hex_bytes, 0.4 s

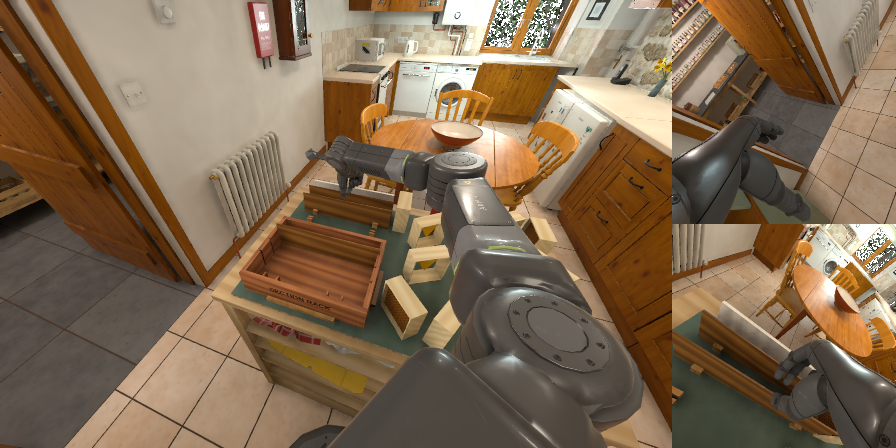R 36 482 710, 0 100 -1, 33 1 94, 17, tips 15 31 125, 24 63 126, 6 63 125, -10 40 66, -21 39 59. L -627 85 0, 1 100 0, 64 0 -77, 96, tips 15 12 123, 21 -106 124, 4 -106 125, -13 -107 122, -28 -104 102. Base. Head -40 41. Camera 616, 0 66 75, 100 0 0

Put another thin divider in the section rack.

800802855800800800D14800800800800800800800800800800800800800800800800800800800800800000800800800800800800800800800800800800800800800800800800800800
